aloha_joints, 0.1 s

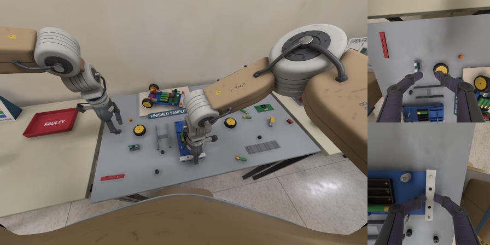R joints 99 -9 -122 98 -56 5 5, 295 -40 835, -3 0 -100, -98 -18 3, 10, tips 0 -12 145, 0 15 146. L joints 111 35 -117 107 -71 10 -10, 386 272 936, 1 0 -100, 99 17 1, 24, tips 0 21 146, 0 -20 147. Torso joints 515. Base. Head 0 54. Camera 93 1 1374, 58 0 -81, 0 -100 0
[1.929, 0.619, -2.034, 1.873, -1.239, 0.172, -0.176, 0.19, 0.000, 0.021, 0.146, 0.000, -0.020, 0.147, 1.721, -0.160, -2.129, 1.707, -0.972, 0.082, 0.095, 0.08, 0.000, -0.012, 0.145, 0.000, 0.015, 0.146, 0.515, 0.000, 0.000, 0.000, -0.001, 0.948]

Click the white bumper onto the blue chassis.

[1.929, 0.617, -2.034, 1.869, -1.240, 0.174, -0.179, 0.19, 0.000, 0.021, 0.146, 0.000, -0.020, 0.147, 1.695, -0.166, -2.146, 1.680, -0.962, 0.081, 0.077, 0.00, 0.000, 0.015, 0.130, 0.000, -0.029, 0.115, 0.514, 0.000, 0.000, 0.000, 0.001, 0.948]
